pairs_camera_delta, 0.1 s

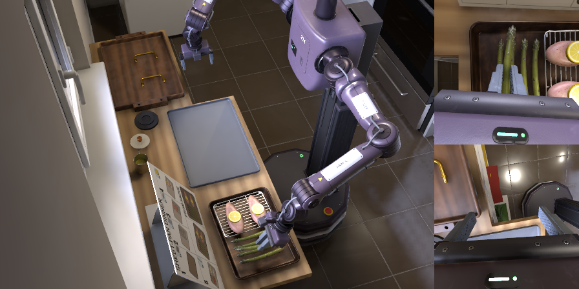R -83 -349 2139, 7 49 87, 97 -23 5, 110. L 147 339 1675, -45 64 62, -22 -75 62, 12. Base. Camera 1592, -1 -63 -78

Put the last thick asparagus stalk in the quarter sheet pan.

R: position x=+0 y=+0 z=+0 rotation rx=-0.1 ry=+0.0 rz=+0.0 | L: position x=+18 y=+28 z=-14 rotation rx=+0.0 ry=-3.1 rz=-3.9 grip=-4 | base forward=+0 left=+0 turn_left=+0.0
